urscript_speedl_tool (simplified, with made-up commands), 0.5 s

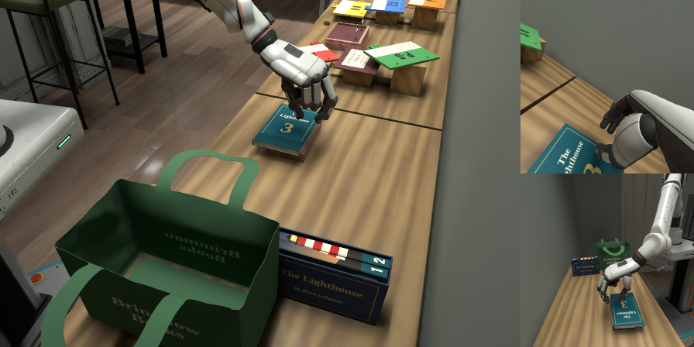R 122 533 865, 17 98 -6, 89 -18 -42, 31, tips 21 40 177, 34 92 178, 9 92 178, -14 57 93, -30 55 84. Base. Camera 631, 0 65 76, 100 0 0

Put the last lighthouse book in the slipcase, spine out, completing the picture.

speedl(in_tool([0.000, -0.190, -0.044, -0.69, -0.01, -0.01]), a=5)
rq_move(197)
set_thumb([0.000, 0.003, 0.000])
set_index([0.000, 0.000, 0.000])
set_middle([0.000, 0.000, 0.000])
set_ring([0.000, 0.000, 0.000])
set_little([0.000, 0.000, 0.000])
set_base([0.000, 0.000, 0.000])
